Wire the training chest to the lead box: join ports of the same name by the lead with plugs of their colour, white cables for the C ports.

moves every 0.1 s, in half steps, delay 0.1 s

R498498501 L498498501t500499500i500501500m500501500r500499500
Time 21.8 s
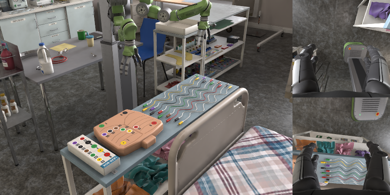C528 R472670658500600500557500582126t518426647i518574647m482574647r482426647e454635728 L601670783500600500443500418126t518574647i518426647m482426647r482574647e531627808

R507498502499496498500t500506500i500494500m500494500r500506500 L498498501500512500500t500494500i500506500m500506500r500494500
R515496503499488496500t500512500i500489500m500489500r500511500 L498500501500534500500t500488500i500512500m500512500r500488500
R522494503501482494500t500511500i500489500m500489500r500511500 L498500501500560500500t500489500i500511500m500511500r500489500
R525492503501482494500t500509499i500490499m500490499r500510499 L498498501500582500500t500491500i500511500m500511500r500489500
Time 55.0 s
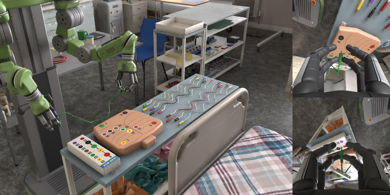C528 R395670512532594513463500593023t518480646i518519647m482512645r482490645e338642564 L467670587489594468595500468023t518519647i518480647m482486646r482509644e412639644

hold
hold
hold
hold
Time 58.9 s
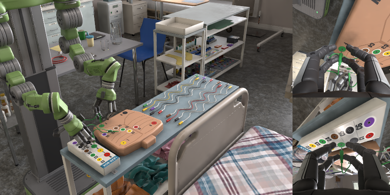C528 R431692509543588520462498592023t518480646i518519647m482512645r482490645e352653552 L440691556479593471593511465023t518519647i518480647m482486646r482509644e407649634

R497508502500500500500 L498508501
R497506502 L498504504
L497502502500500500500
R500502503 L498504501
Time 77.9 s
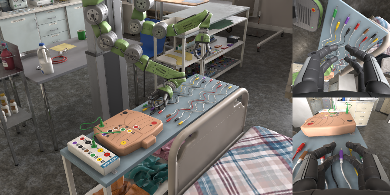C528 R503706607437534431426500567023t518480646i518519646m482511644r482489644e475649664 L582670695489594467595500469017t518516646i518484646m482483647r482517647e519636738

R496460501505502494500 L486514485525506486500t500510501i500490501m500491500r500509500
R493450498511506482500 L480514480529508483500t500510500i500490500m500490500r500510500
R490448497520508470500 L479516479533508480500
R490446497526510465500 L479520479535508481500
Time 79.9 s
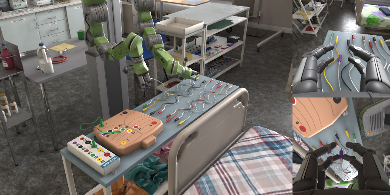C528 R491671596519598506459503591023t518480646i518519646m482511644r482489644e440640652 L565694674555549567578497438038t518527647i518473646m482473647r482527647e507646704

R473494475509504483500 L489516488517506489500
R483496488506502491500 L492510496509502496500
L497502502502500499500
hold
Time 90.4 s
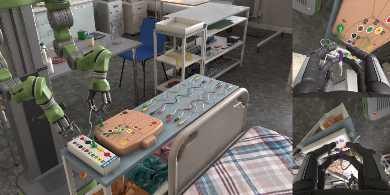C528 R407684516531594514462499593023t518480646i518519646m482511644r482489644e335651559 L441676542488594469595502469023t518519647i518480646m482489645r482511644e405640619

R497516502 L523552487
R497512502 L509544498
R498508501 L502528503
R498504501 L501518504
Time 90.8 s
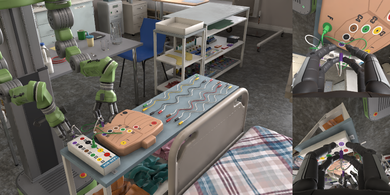C528 R407688516532594513462499593023t518480646i518519646m482511644r482489644e334653560 L445685538488594469595501469023t518519647i518480646m482489645r482511644e406643618

R498504501 L500512503
L500506503
R500502503 L500504503
hold
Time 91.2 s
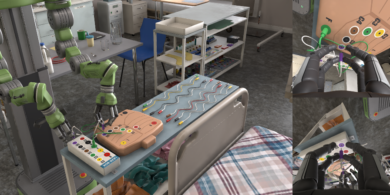C528 R407689516532594514462499593023t518480646i518519646m482511644r482489644e334653560 L445688538489594468595501469023t518519647i518480646m482489645r482511644e406644619

hold
R498498501
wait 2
L500506500
L500512500
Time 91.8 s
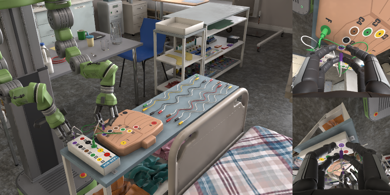C528 R407689516532594513462499593023t518480646i518519646m482511644r482489644e334653560 L445689538489594468595501469023t518519647i518480646m482489645r482511644e406645619

L498514501
L497510502
L498506501
L500502503
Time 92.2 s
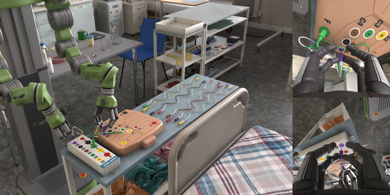C528 R407689516532594513462499593023t518480646i518519646m482511644r482489644e334653560 L445691538489594468595501469023t518519647i518480646m482489645r482511644e406646619

L503500508
L507500512
L511500514
L511498514
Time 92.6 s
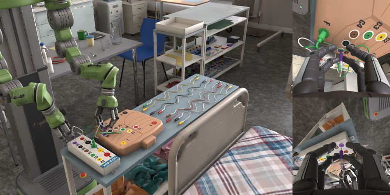C528 R407689516532594513462499593023t518480646i518519646m482511644r482489644e334653560 L446692539489594468595501469023t518519647i518480646m482489645r482511644e406646620

L507498512
hold
L497498500
L492494493
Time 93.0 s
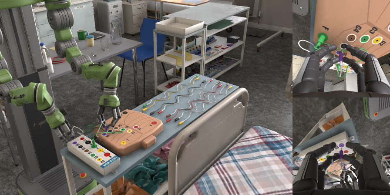C528 R407689516532594513462499593023t518480646i518519646m482511644r482489644e334653560 L448692541489594468595501469023t518519647i518481646m482489645r482511644e407646620

L488492491
L488490491
L490492493
L494492495
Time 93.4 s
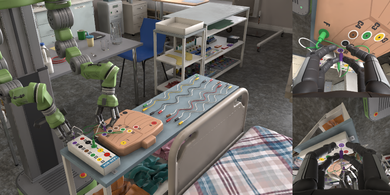C528 R407689516532594513462499593023t518480646i518519646m482511644r482489644e334653560 L446690539489594468595501469023t518519647i518481646m482489645r482511644e406645619

hold
hold
hold
R500506503 L498502504499500498500
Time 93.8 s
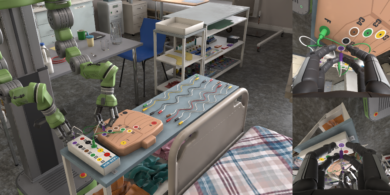C528 R407689516532594513462499593023t518480646i518519646m482511644r482489644e334653560 L445690538489594468595501469023t518519647i518480646m482489645r482511644e406645619

R498512504 L496504505498500497500
R498514504498502501500 L498508504
R498512501 L498510501
R498510501500500500500 L498510501
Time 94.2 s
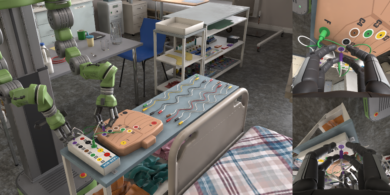C528 R407692517531594513463500593023t518480646i518519646m482511644r482489644e334654560 L445691538490594467595499469023t518519647i518480646m482489645r482511644e405646620

R500510503 L500510503
R500508503500500503500 L500510503502500499500
R498508501496500505500 L498510501504500499500
R498508501496500508500 L497510502506500498500
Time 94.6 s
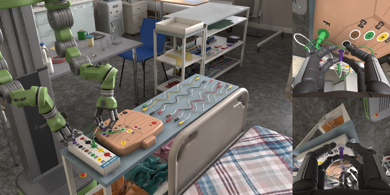C528 R407694517530595513463499593023t518480646i518519646m482511644r482489644e334654561 L445693538490594468595499469023t518519647i518481646m482489645r482511644e405647619

R500510503497500510500 L497508502508500497500
L498508501508500497500
R498506501498500504500
hold
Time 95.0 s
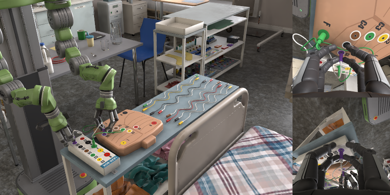C528 R407694517526596511463500593023t518480646i518519646m482511644r482489644e335654560 L445694538492596473595499469023t518519647i518481646m482489645r482511644e405646618

hold
hold
hold
R498502501i500499500m500504502r500496502 L500502503t500499500i500501500m500497502r500503502
R498498501t500506498i500490497m500495499r500505499 L500498503t500494498i500508498m500504499r500497500
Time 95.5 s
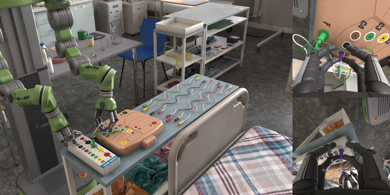C528 R406694517526596510463500593023t518480646i518519646m482512644r482488644e335654560 L445694538492596473595499469022t518519647i518481646m482488645r482511645e405646618

R498498501t500515494i500478491m500483493r500517493 L497498502t500488496i500516494m500513495r500488496
Rt500522490i500469484m500471484r500529484 Lt500485494i500522491m500521490r500480491
R498496501t500515493i500479488m500473485r500526485 L498498501t500504502i500495503m500494502r500506502
Rt500492504i500514506m500507502r500493502 L498496501i500487506m500493502r500507502
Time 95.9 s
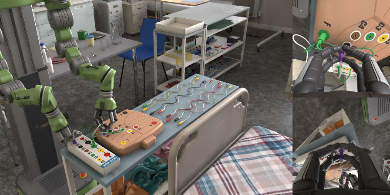C528 R406694517525596511463499593000t518492642i518503640m482510645r482489645e335654560 L445694538492596473595499469000t518508643i518495641m482489645r482511645e405646618

R501490502496500505500t500491505m500509503r500492503 L499490498506500498500i500486506m500492502r500508502
R504484505496500511500m500509503r500491503 L498486497513500497500i500492502m500496501r500504501
R504484505494500512500m500505501r500496501 L500484497513500497500i500497500m500500499r500501500
R504486502494500509500t500499500m500499500r500500499 L499486498510502497500i500501499m500502499r500498499
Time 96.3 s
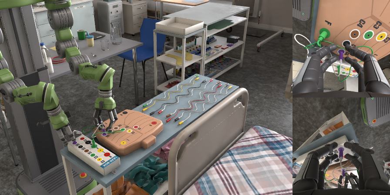C528 R407692517520598508463500593016t518484647i518516646m482518647r482482647e337652560 L445692538493598479595500469020t518517647i518481648m482482647r482518647e406644615

R502490503498500507500r500502499 L497490500506502498500i500503499
Lr500499500
hold
hold
R500500503 L500500500
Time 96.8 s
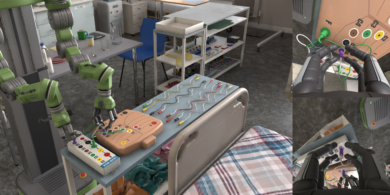C528 R407691517516599507463500593017t518483646i518517646m482517647r482483646e339650560 L445691538494598483595500468018t518517647i518483647m482483646r482517647e406641613

R501500502 L499500498
hold
hold
L498498501
hold
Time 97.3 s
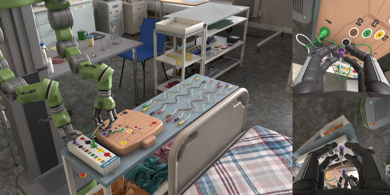C528 R408691517516599507463500593017t518483646i518517646m482517647r482483646e339650559 L445691537494598483595500468018t518517647i518483647m482483646r482517647e406641612

Lt500503500i500497500m500509500r500491500
Lm500518492r500482492
Lt500502500m500518492r500482492
Lm500518491r500482491
Lm500517490r500483490
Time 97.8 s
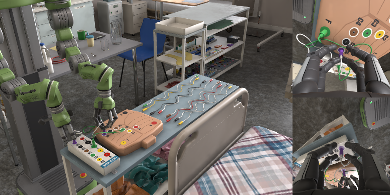C528 R407691517516599507463500593017t518483646i518517646m482517647r482483646e339650559 L445691537494598482595500468023t518520647i518480647m482496642r482505643e406641612

Lm500517490r500483490
Lm500515491r500485491
Lm500513492r500487492
Lm500512492r500487492
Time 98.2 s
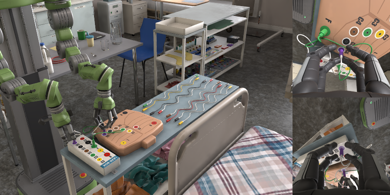C528 R407691517516599507463500593017t518483646i518517646m482517647r482483646e339650559 L444691537494598482595500468023t518519647i518480647m482496642r482506643e406641612

Lr500487492
Lr500487492
Lm500513492r500487492
L499498506502500499500
Lm500513492r500486492
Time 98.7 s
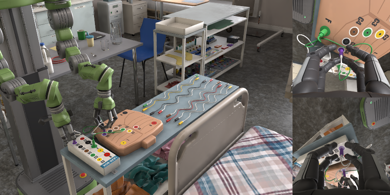C528 R407691517516599507463500593017t518483646i518517646m482517647r482483646e339650559 L444691537495598483595500468023t518519647i518480647m482495641r482506642e406641612

Rt500497500i500503500m500498499r500504500
Rm500482492r500518492 Lm500513492
Rt500498500m500482492r500518492
Rm500482491r500517491 Lr500486491
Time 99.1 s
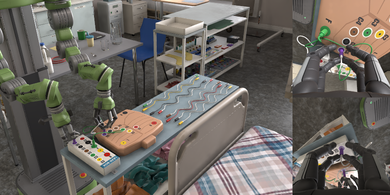C528 R407691517516599507463500593023t518480647i518519646m482509644r482491644e339650559 L444691537495598483595500468023t518519647i518480647m482495641r482506642e406641612

Rm500483491r500517491
hold
hold
hold
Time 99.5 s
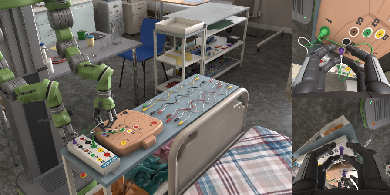C528 R407691517516599507463500593023t518480646i518519646m482509644r482492643e339650559 L444691537495598483595500468023t518519647i518480647m482495641r482506641e406641612

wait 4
R500496503
hold
hold
R498504504
R496510505499500498500
R494516505
R495520504
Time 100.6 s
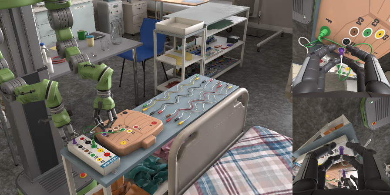C528 R407692517517598506463501593023t518480646i518519646m482509643r482492643e339651560 L444691537495598483595500468023t518519647i518480647m482496640r482506641e406641612

R495524504 Lr500484490
R495528504m500486493r500513494 Lr500485492
R495526504 Lr500486492
R494522502m500486494
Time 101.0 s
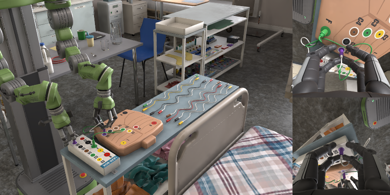C528 R407693517518598506463501593023t518480646i518519646m482509642r482491642e338652560 L444691537495598483595500468023t518519647i518480647m482495640r482506641e406641612

hold
hold
R497506502m500507504r500492504 L500500503t500498500i500503499m500491506r500508505
R500494503t500506498i500492498m500500502r500500502 L498498501t500492497i500512496m500498503r500501502
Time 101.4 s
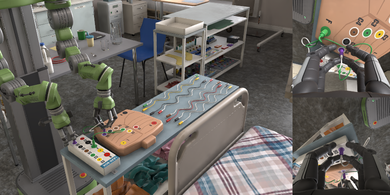C528 R407693517518598506463501593023t518480646i518519646m482509643r482491643e338652560 L444691537495598483595500468022t518519647i518481647m482495641r482506641e406641612

R500494503i500491497m500499501r500501501 Lt500498499i500503499m500490505r500509504
R500494503 Lt500500501i500499501m500490503r500509503
Rt500504500i500495499m500495499r500504499 Li500496502r500508503
Rt500498502i500505503m500507503r500492503 L498496504m500496501
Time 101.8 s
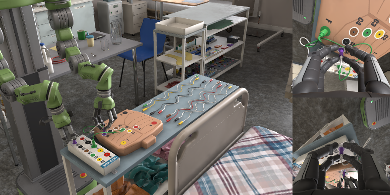C528 R408692517516598506463500593008t518487645i518511644m482510645r482490644e339651560 L444691537495598483595500468017t518517647i518484646m482484646r482516646e406641612

Rm500509503r500491503 L500498503500498500500
Rr500491502
Rm500503500r500498500 L502502503
Rt500499500m500500499 L501502504501500502500
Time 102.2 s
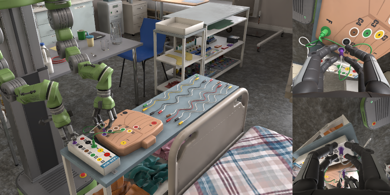C528 R408692517516598506463500593016t518484647i518516647m482518647r482482647e339651560 L445691537495598483595500469017t518517647i518484646m482483646r482517647e406641612

Rr500502500
Rm500499500
Rr500501500
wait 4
R498500501
hold
hold
